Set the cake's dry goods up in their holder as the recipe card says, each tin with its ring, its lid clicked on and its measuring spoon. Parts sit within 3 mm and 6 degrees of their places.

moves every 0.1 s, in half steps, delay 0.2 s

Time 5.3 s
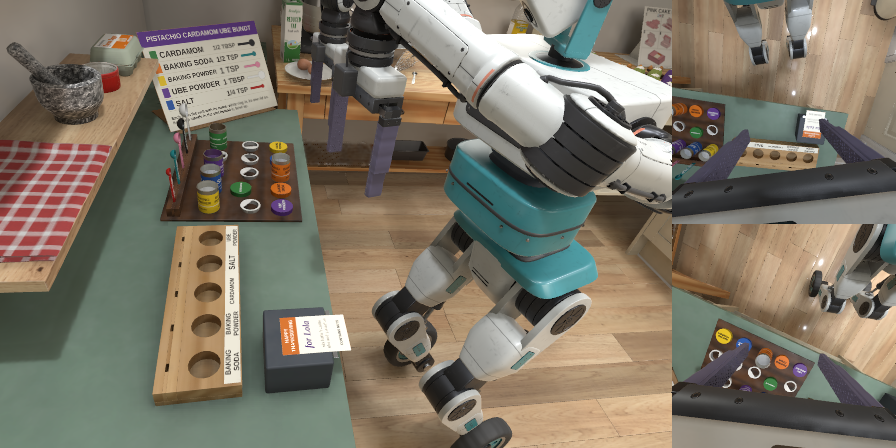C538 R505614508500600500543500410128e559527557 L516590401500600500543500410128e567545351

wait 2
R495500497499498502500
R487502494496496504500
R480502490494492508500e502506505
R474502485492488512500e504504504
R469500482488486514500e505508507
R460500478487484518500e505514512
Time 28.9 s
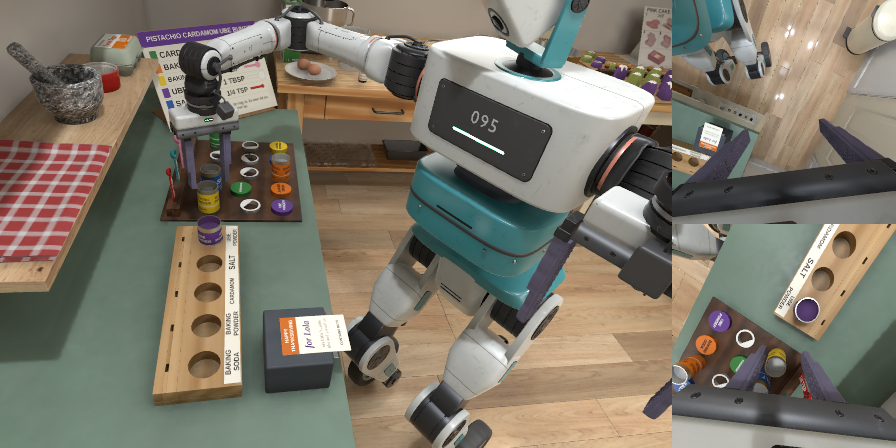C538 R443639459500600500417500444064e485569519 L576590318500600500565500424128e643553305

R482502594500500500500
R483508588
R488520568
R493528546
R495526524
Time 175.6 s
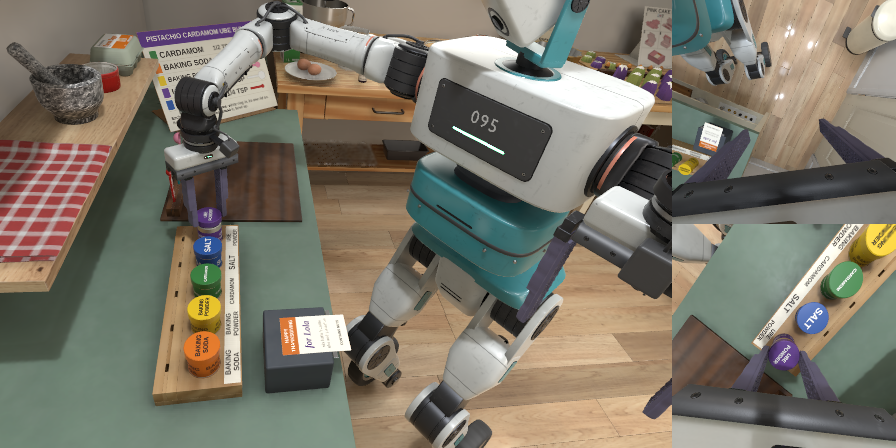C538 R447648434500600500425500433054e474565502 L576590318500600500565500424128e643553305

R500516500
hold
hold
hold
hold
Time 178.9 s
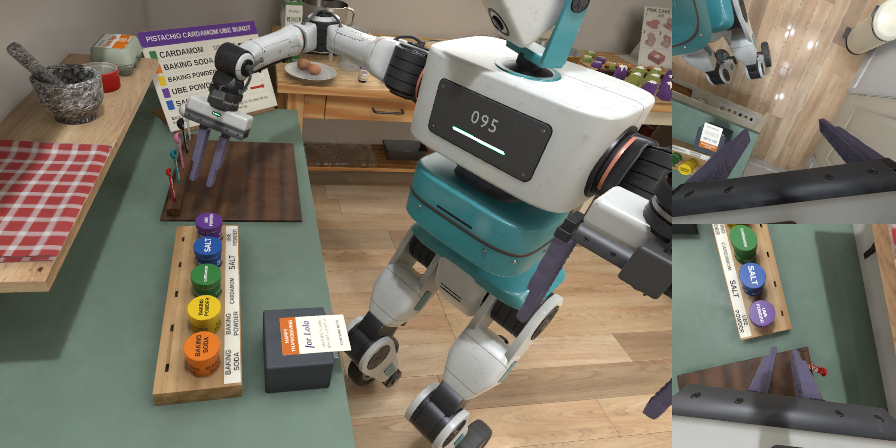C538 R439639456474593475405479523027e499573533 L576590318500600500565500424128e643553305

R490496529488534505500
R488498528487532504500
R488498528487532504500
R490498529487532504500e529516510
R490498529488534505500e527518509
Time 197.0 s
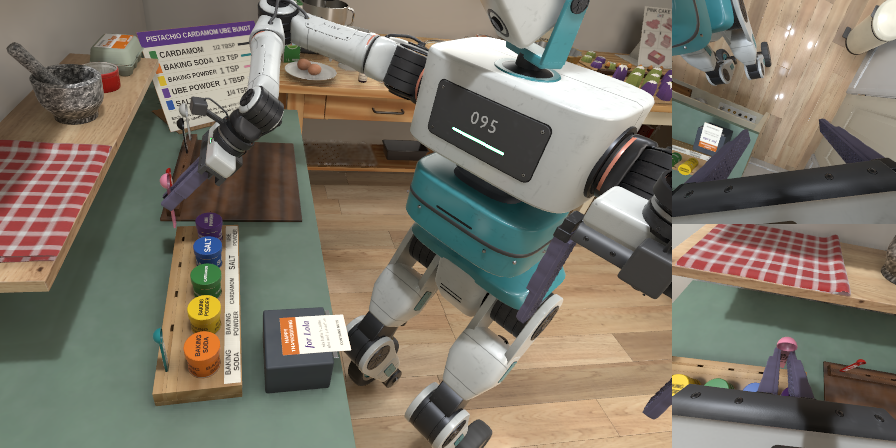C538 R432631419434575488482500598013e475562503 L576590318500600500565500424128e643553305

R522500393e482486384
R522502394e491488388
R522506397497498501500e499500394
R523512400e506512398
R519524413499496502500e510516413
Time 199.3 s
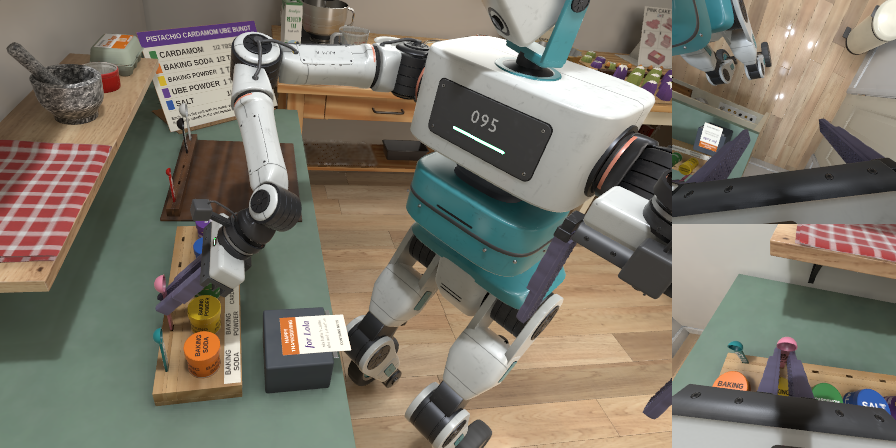C538 R443646371434574487481500598013e471567447 L576590318500600500565500424128e643553305

R500510500
R498510499
R498512499
R500512500
R499510502
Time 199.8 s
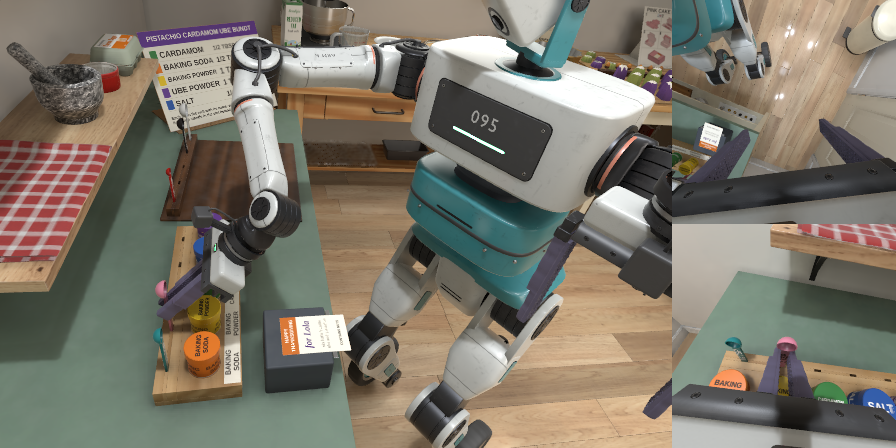C538 R443649371434574487481500598013e471569447 L576590318500600500565500424128e643553305

R497510501
R498510499
R498506499
hold
hold
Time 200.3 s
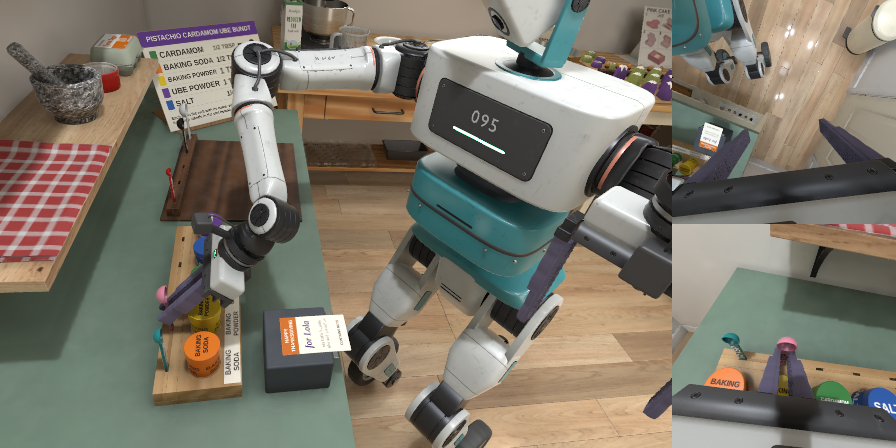C538 R443652371434574487481500598013e471571446 L576590318500600500565500424128e643553305

R498502499500500500514
hold
hold
R500500500
hold
hold
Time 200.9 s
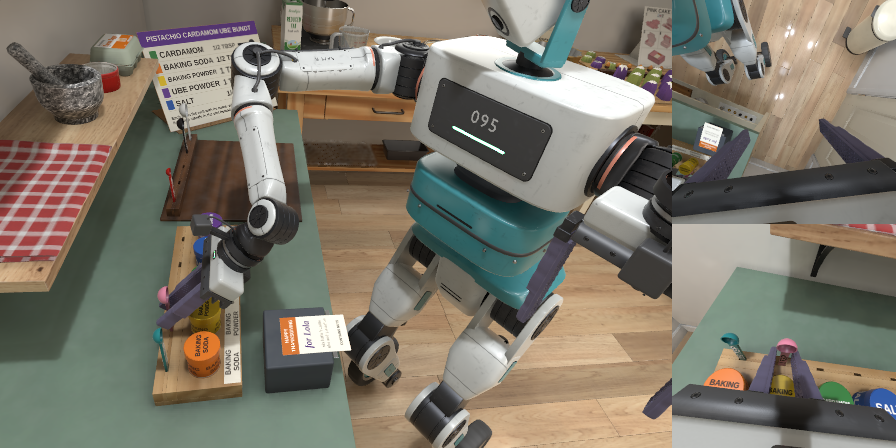C538 R443652371434574487481500598027e471571446 L576590318500600500565500424128e643553305

hold
R508490502
R521478504e499480502 Le500500500
R532462507
R537456516
R525462544
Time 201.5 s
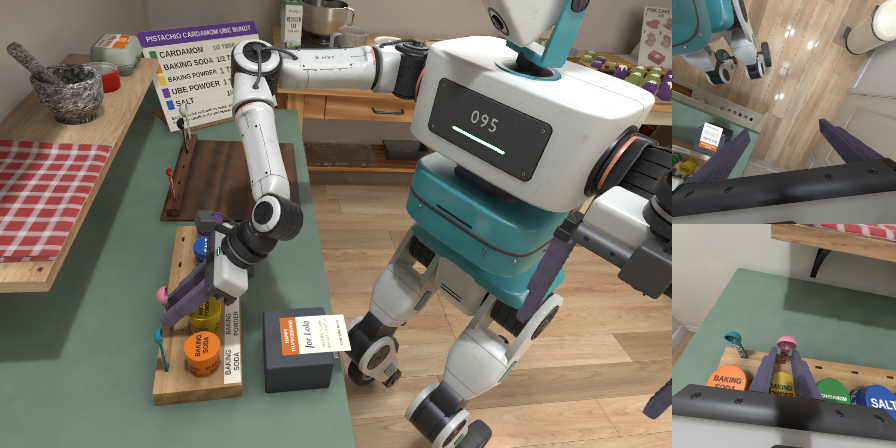C538 R445650372434574487481500598027e471569446 L576590318500600500565500424128e643553305

R510472570
R497480590
R489486602e490484596
R485492606e497486604
R483494606501502498500
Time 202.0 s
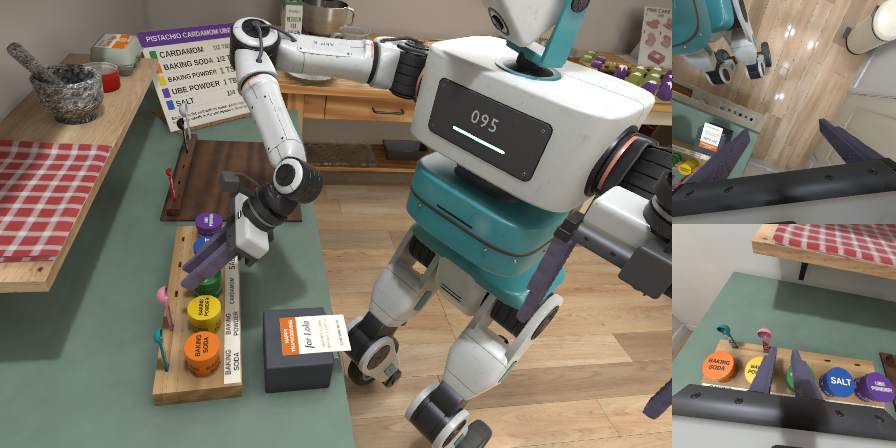C538 R450640386434574487481500598027e468563460 L576590318500600500565500424128e643553305

R483496606
R481496605
R481496605502502501500
R479498604503504499500
R479498604
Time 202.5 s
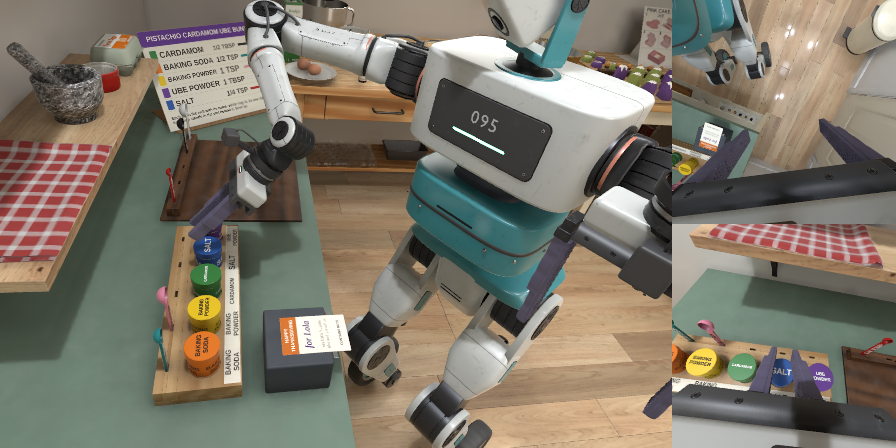C538 R446638415435574487481501598027e471563492 L576590318500600500565500424128e643553305

R478498606
R476498606500502500500
R477498605
R477498605500502500500
R478500606
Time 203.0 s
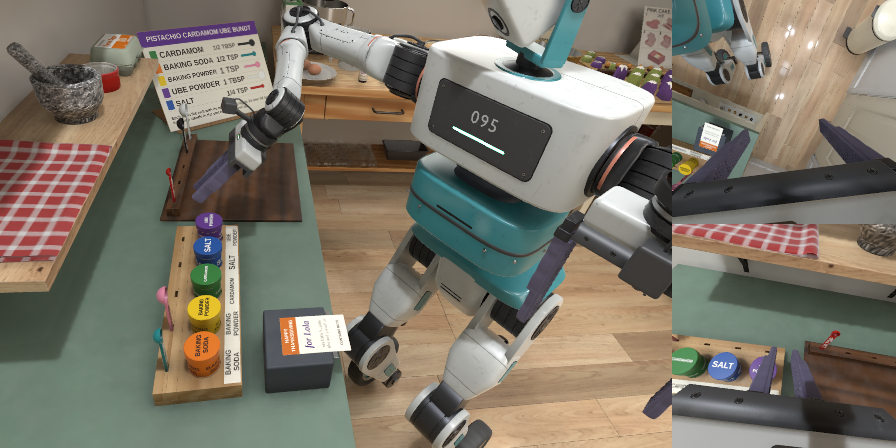C538 R440638444435575489483500599027e490571525 L576590318500600500565500424128e643553305

R478500606501502498500
R477500605e591520537
R477500605e583516526
R477500605500502500500e573510519
R475502604
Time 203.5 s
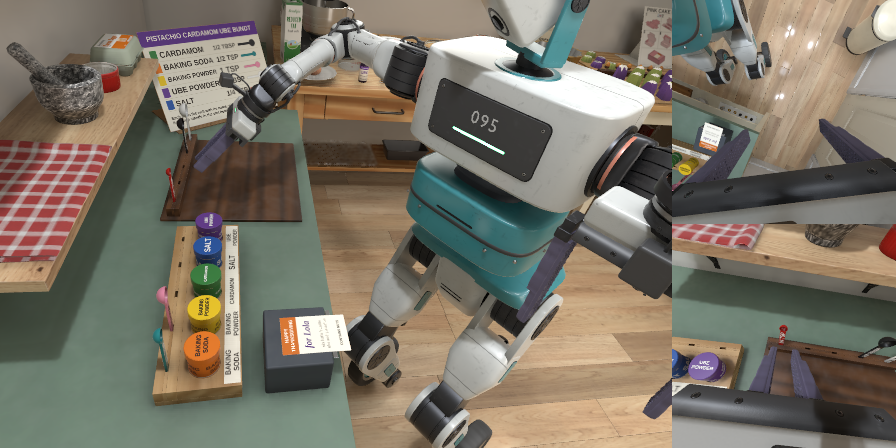C538 R433638473436576489484500599027e518578543 L576590318500600500565500424128e643553305

R473504603502502501500
R473506603
R471506602501502498500e522494504
R469510598e508496502
R468514591e502498501
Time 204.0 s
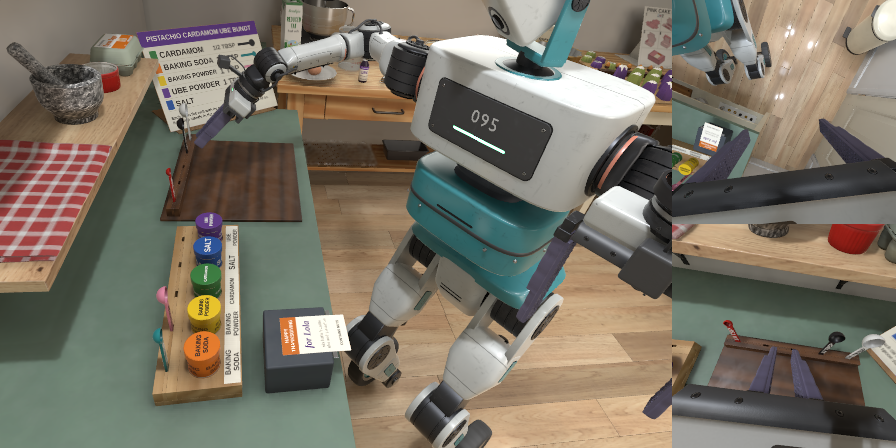C538 R426638502436576490485500599027e534577546 L576590318500600500565500424128e643553305

R468520573e487502498
R469524549
R474520525
R485514508
R493508501
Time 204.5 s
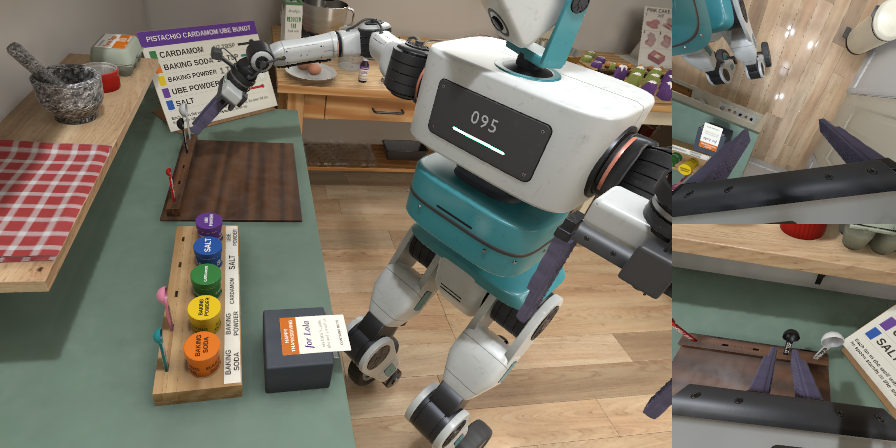C538 R417643524436577490486500599027e532577546 L576590318500600500565500424128e643553305

hold
hold
hold
hold
R492510498
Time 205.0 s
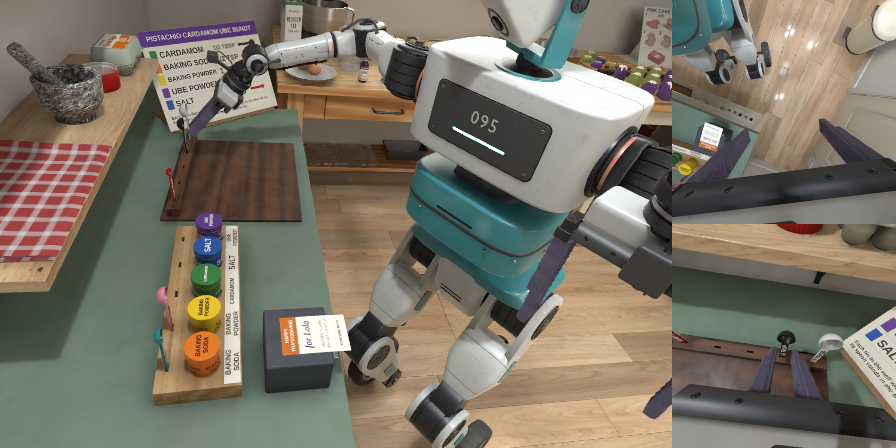C538 R415645525436576491486500599027e530577546 L576590318500600500565500424128e643553305

R483522498
R475530496
R473532496500500500489
R479524496
R487516498
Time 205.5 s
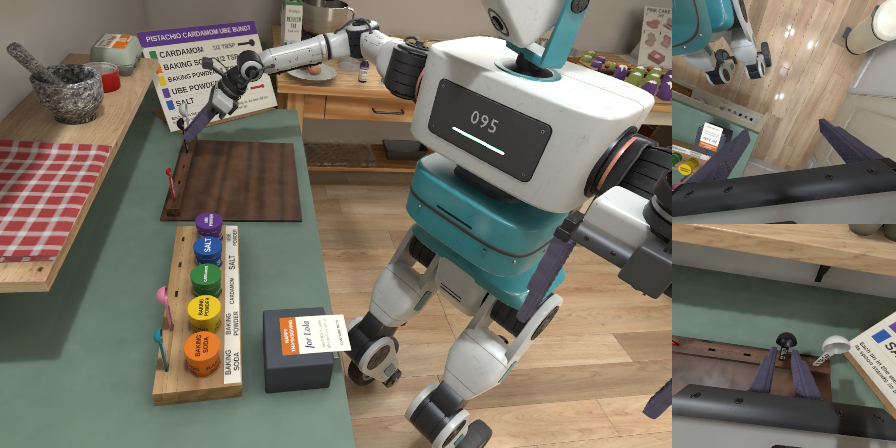C538 R411650524436577491486500599027e526578545 L576590318500600500565500424128e643553305

R493506501
hold
R500500500
R500500500500500500484
hold
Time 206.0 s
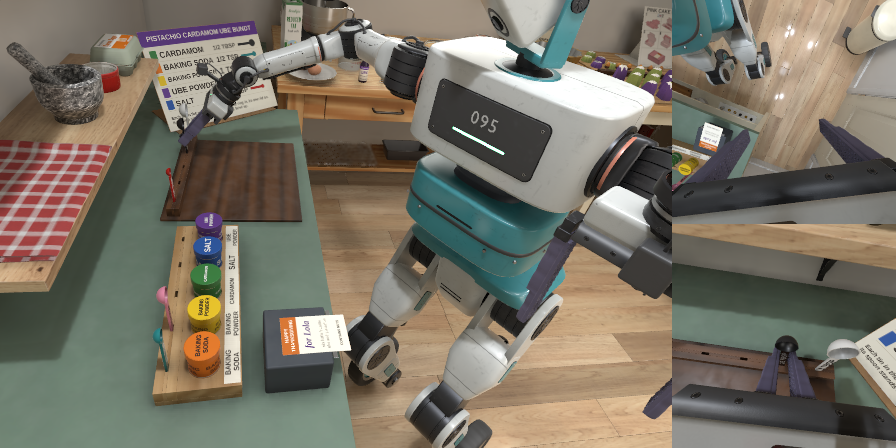C538 R408653524436576491486500599016e521578544 L576590318500600500565500424128e643553305

hold
hold
R500488500
R499474497e508504502
R500466496
R501464489
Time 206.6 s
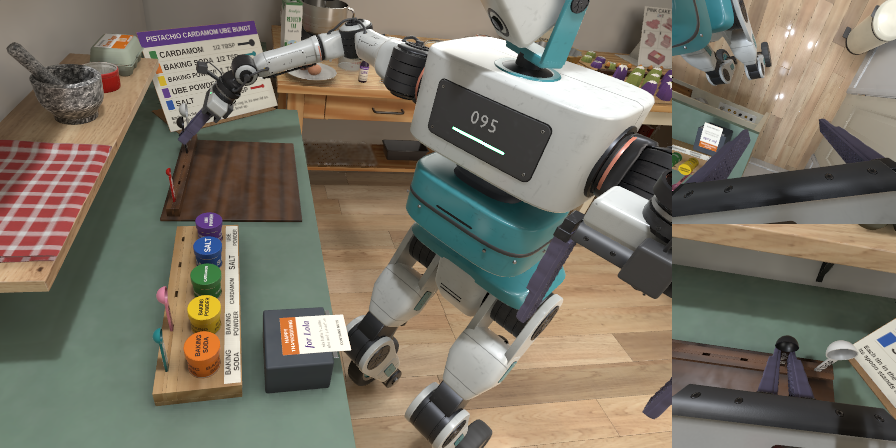C538 R408651524436576491486500599013e522577544 L576590318500600500565500424128e643553305

R508472462
R516480432
R520482411e498504499
R522484399
R523484395499498502500
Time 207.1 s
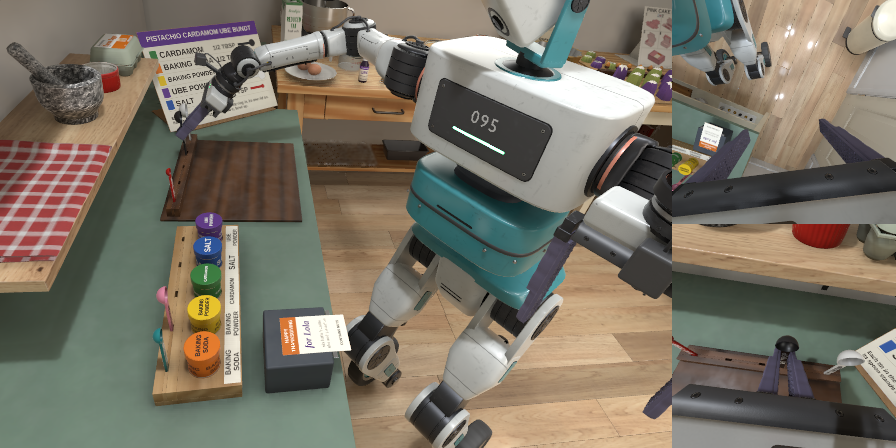C538 R411644513436576491486500599013e523577544 L576590318500600500565500424128e643553305

R523484395
R523484395e462504486
R523486395498498499500
R523484395499498502500
R525484396
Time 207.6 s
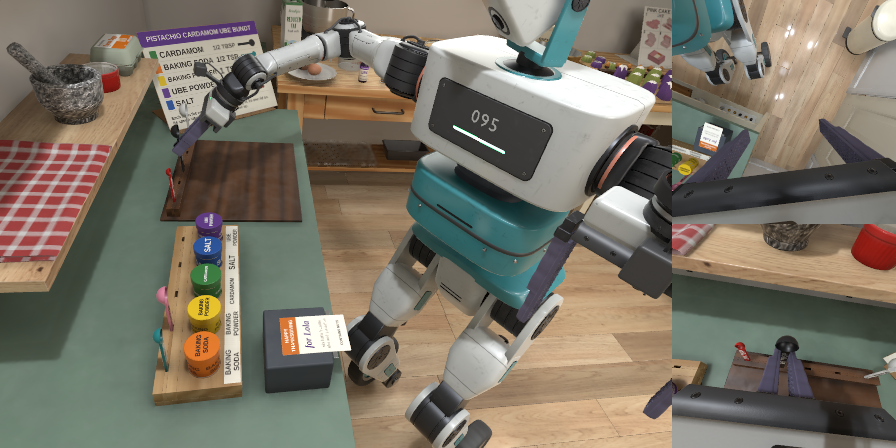C538 R417639484435576491485500599013e517577542 L576590318500600500565500424128e643553305

R523484395500498500500
R523486395500496500500
R525488396
R523488395
R523488395497498501500
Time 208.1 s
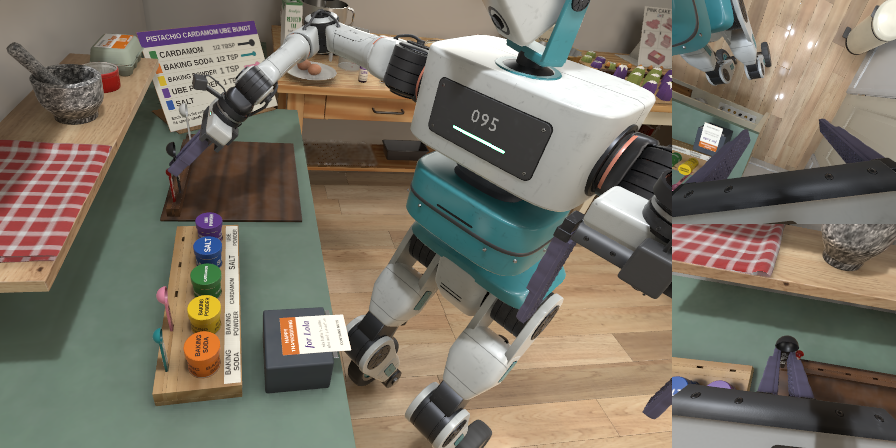C538 R424635455435575489483499599013e499573533 L576590318500600500565500424128e643553305

R524490394
R524490394500498500500
R523492395500498500500e440472396
R523494395499498502500e450472394
R523496395499498502500
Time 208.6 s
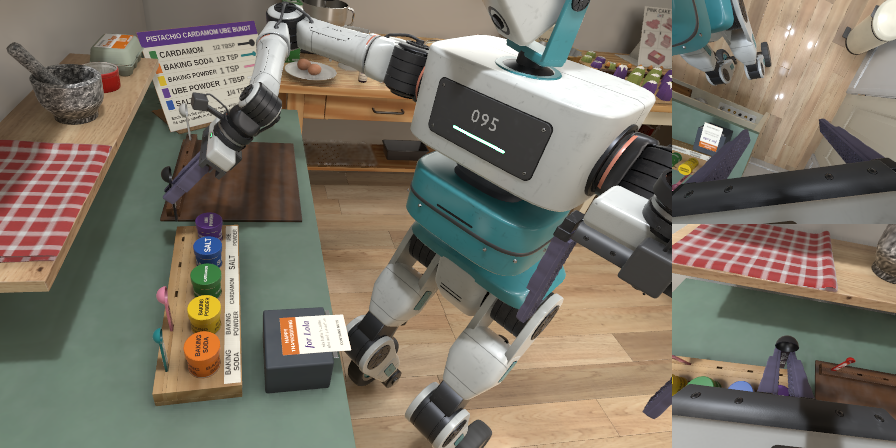C538 R431632426434575488482500598013e479566510 L576590318500600500565500424128e643552305

R522502397
R522510402500498500500
R521522414e488500404
R517532435e495506421
R508540462e497518456
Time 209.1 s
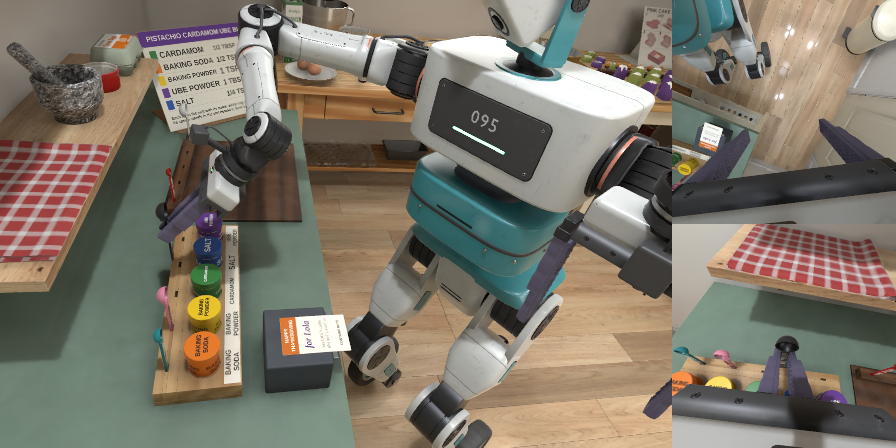C538 R437633398434574488481500598013e468562480 L576590318500600500565500424128e643553305

R503544486
R501534498
R500518500
R500508500
R500504500
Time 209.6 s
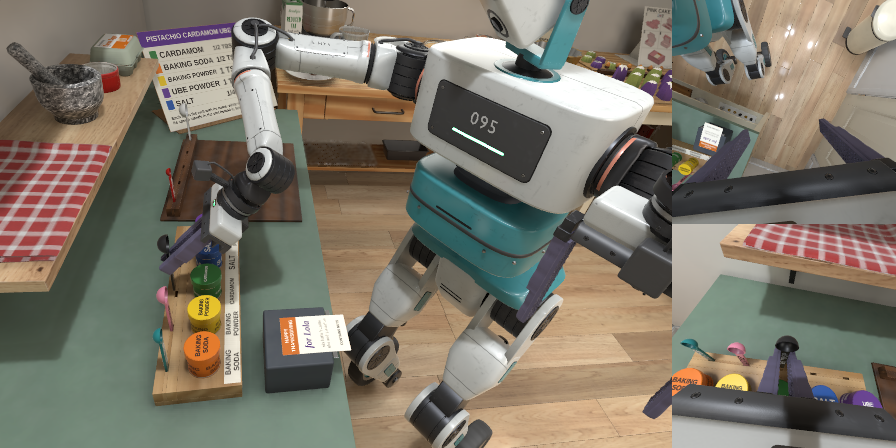C538 R439643391434574487481500598013e467566468 L576590318500600500565500424128e643553305

hold
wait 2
R500502500
R500506500
R500510500
R500512500
